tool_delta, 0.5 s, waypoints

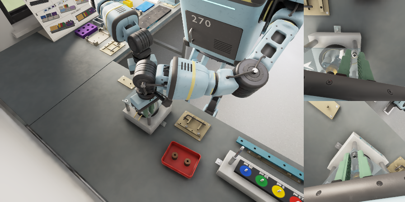R -56 643 593, 0 100 0, 97 0 23, 16. L -35 642 425, 0 100 0, -77 0 -64, 16. Base. Camera 781, -3 80 60, 100 3 0

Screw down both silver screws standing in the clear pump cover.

R500500500500500492484 L500500500500500491484 B500500500
